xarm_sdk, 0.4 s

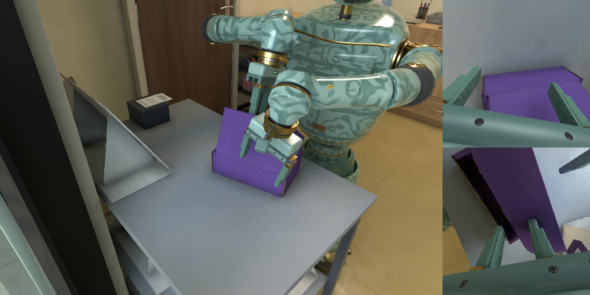R 542 -30 180, 28 0 -96, 96 -3 28, 36. L 672 77 113, -2 -27 -96, -3 -96 27, 100. Base. Camera 1149 375 534, -62 -55 -55, -67 75 0
right.set_servo_cartesian([542.2, -30.2, 179.7, 163.8, -0.4, 88.2])
right.set_gripper_position(280)
left.set_servo_cartesian([671.8, 77.3, 113.2, 164.4, 0.7, -2.1])
left.set_gripper_position(773)
base.move(0.0, 0.0, 0.0)

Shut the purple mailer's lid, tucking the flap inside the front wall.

right.set_servo_cartesian([541.5, -30.0, 175.7, 164.6, -0.2, 88.3])
right.set_gripper_position(276)
left.set_servo_cartesian([668.2, 32.3, 56.1, 164.8, 0.2, -1.9])
base.move(0.1, -0.2, 0.0)
